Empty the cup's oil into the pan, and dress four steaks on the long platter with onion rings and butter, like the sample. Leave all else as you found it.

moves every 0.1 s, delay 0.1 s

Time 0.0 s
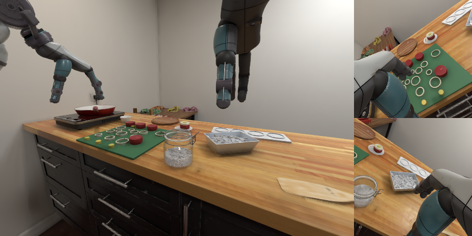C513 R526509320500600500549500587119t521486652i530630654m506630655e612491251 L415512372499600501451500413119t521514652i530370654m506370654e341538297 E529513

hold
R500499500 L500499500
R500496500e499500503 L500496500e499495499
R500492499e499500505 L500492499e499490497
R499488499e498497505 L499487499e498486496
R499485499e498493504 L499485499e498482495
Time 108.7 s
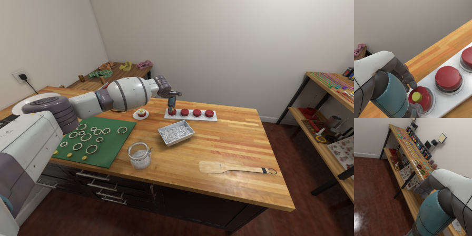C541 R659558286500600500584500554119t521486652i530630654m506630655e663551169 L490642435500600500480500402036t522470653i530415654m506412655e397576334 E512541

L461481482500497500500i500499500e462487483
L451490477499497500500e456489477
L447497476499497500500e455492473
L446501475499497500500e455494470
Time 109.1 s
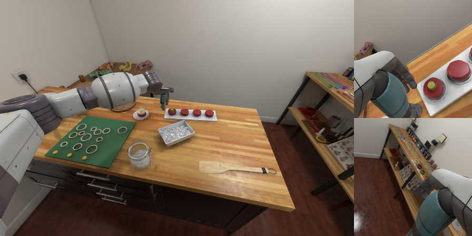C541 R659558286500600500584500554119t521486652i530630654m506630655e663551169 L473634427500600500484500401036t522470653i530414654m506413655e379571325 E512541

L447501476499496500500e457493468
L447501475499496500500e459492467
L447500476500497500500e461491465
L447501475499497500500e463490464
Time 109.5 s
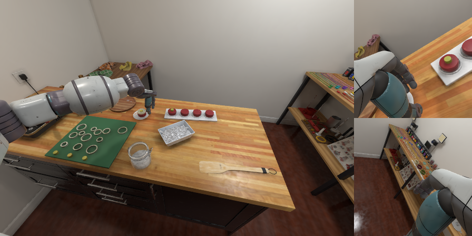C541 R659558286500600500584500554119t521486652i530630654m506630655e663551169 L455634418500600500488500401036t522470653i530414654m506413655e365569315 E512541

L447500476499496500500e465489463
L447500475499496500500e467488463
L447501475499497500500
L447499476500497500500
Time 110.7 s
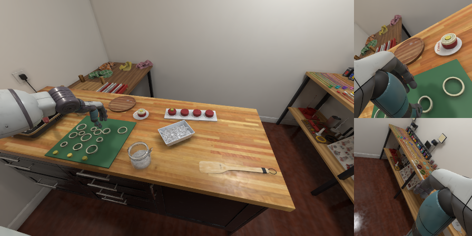C541 R659558286500600500584500554119t521486652i530630654m506630655e663551169 L390634388500600500502500400036t522470653i530414654m506413655e332552266 E512541

L447500475500496500500
L447500476500496500500
L446500476500497500500e494485465
L447500476500497500500
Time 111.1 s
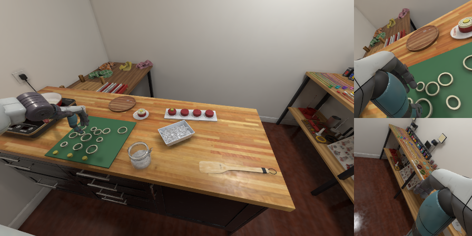C541 R659558286500600500584500554119t521486652i530630654m506630655e663551169 L369634378500600500508500400036t522470653i530414654m506413655e328544251 E512541

L449504476500497500500
L452509477500497500500
L463517482499497500500
L480522490
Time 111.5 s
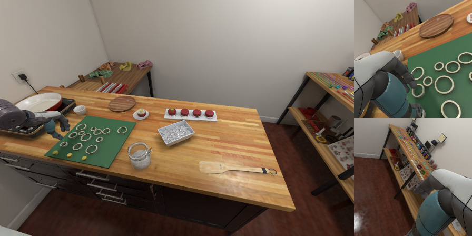C541 R659558286500600500584500554119t521486652i530630654m506630655e663551169 L348635368500600500512500401036t522470653i530414654m506413655e326538239 E512541

L494519498
L500511501
hold
hold
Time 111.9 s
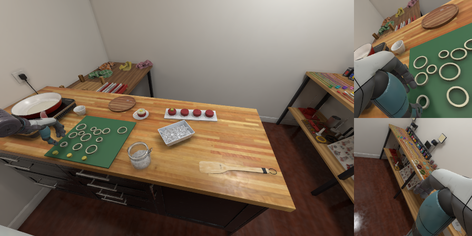C541 R659558285500600500584500554119t521486652i530630654m506630655e663551169 L343642365500600500513500401036t522470653i530414654m506413655e326538238 E512541

hold
hold
hold
L500500501
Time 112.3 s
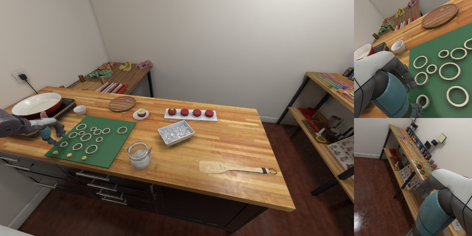C541 R659558286500600500584500554119t521486652i530630654m506630655e663551169 L343642366500600500513500401036t522470653i530414654m506413655e326538239 E512541

hold
L500499500
hold
hold
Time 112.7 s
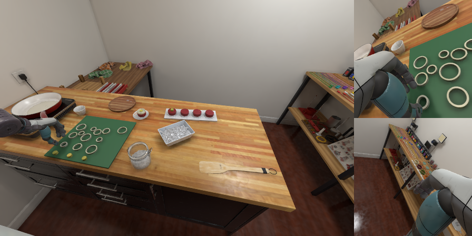C541 R659558286500600500584500554119t521486652i530630654m506630655e663551169 L343642366500600500513500401036t522470653i530414654m506413655e326538239 E512541

hold
L499508500
L499516499
L500521499
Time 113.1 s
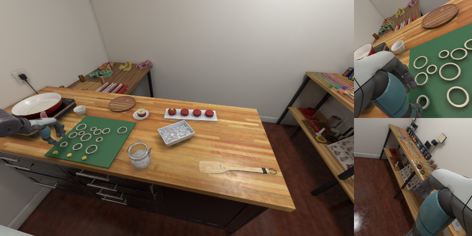C541 R659558286500600500584500554119t521486652i530630654m506630655e663551169 L343643366500600500513500401036t522470653i530414654m506413655e326538239 E512541

L500519500
L500515500
L500509500
L500504500
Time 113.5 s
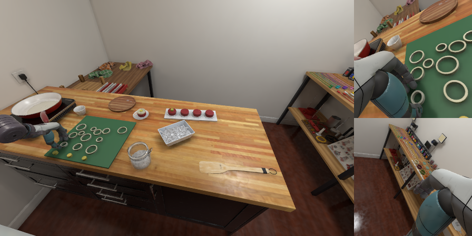C541 R659558286500600500584500554119t521486652i530630654m506630655e663551169 L343650365500600499513499401036t522470653i530414654m506413655e327540242 E512541

hold
hold
Lt500499500i500501500m500502500
L500501499501500501500t500496500i500504500m500505500
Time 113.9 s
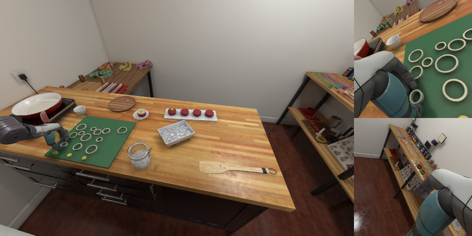C541 R659558286500600500584500554119t521486652i530630654m506630655e663551169 L343651365500600500513500401036t522470653i530414654m506414655e327540242 E512541

Lm500505500
Lt500496500i500504500m500506500
Lt499496500i500504500m500506500
L500501501t500501500i500499500m500506500
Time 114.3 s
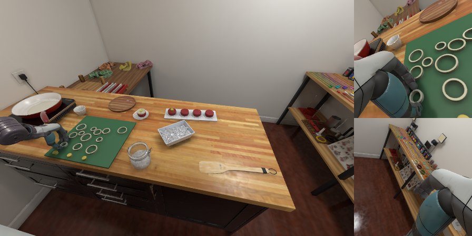C541 R659558286500600500584500554119t521486652i530630654m506630655e663551169 L343651365499600500513501401029t522467653i530417654m506419655e326540242 E512541

Lm500506500
Lt500501500m500506500
Lm500506500
Lm500506499
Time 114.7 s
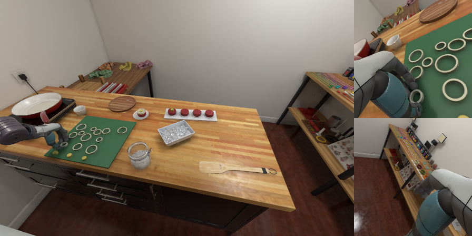C541 R659558286500600500584500554119t521486652i530630654m506630655e663551169 L343651365499600500513500401027t522468653i530416654m506426655e327540242 E512541

Lt500496499i500502500m500501499
L500495500t500494499
L500484500i500503499m500500499
L504470502i500502500e499496489
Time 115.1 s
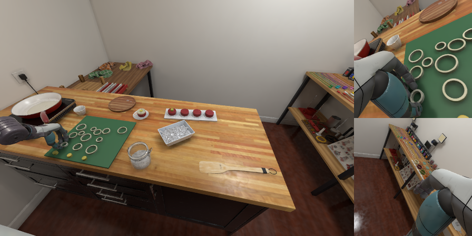C541 R659558286500600500584500554119t521486652i530630654m506630655e663551169 L343651365499600500513500401024t522467653i530417655m506428655e327540242 E512541

L513459506500501499500e499497489
L525461512499502499500i500502500m500502500
L539474519498503499500
L549488525498503499500
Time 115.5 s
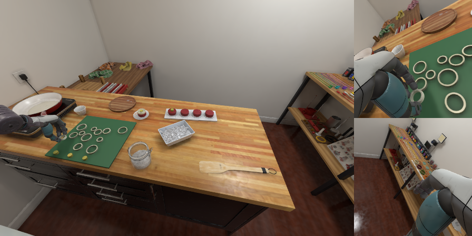C541 R659558286500600500584500554119t521486652i530630654m506630655e663551170 L347637368500600500512500401023t522466653i530417655m506428655e326539239 E512541

L553497528498503498500
L552500527498503498500
L552500526498504499500t500496499i500503499m500502499
L553500525498504499500
